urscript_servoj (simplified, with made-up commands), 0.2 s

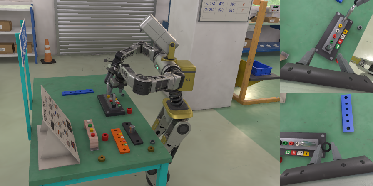R joints 94 77 -98 128 -107 60 31, 426 -255 125, 46 20 -87, 41 -91 0, 29. L joints 99 42 -94 124 -93 63 22, 387 43 164, 22 -39 -89, -88 -48 0, 72. Torso joints 417. Base. Camera 505 1631 861, -16 -90 -40, -99 15 6
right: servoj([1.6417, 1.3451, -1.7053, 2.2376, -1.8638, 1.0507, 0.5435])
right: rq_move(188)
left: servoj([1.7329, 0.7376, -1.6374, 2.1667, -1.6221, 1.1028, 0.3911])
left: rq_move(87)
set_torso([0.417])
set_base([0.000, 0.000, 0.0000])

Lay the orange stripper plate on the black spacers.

right: servoj([1.8017, 1.2592, -1.7214, 2.2322, -1.6921, 1.1026, 0.4442])
right: rq_move(255)
left: servoj([1.7178, 0.8981, -1.6602, 2.1763, -1.5372, 1.1674, 0.1476])
set_torso([0.412])
set_base([0.000, 0.000, 0.0003])
